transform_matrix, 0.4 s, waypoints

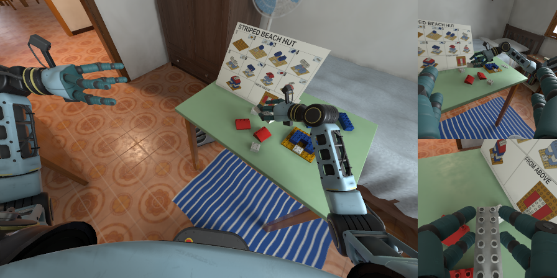R 623 -165 811, 67 49 -56, 59 -81 0, 25, tips 19 -21 131, 19 21 131, -19 22 132, -19 -22 131. L 431 281 1030, 29 -95 -13, -93 -31 21, 112, tips 19 66 131, 19 -66 131, -19 -66 131, -19 66 131. Base. Camera 125 9 1260, 58 7 -81, 12 -99 0
right matrix: 0.450 0.589 0.671 0.623 0.331 -0.808 0.487 -0.165 0.830 0.003 -0.558 0.811; gripper: 0.025; thumb: 0.019 -0.021 0.131; index: 0.019 0.021 0.131; middle: -0.019 0.022 0.132; ring: -0.019 -0.022 0.131
left matrix: 0.237 -0.928 0.286 0.431 -0.059 -0.307 -0.950 0.281 0.970 0.209 -0.128 1.030; gripper: 0.112; thumb: 0.019 0.066 0.131; index: 0.019 -0.066 0.131; middle: -0.019 -0.066 0.131; ring: -0.019 0.066 0.131
base: 0.000 0.000 0.000

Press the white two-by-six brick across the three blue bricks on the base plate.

right matrix: 0.385 0.720 0.577 0.579 0.401 -0.694 0.598 -0.269 0.831 0.001 -0.556 0.811; middle: -0.019 0.016 0.130; ring: -0.019 -0.016 0.129
left matrix: 0.238 -0.928 0.286 0.431 -0.060 -0.308 -0.949 0.281 0.969 0.209 -0.129 1.030
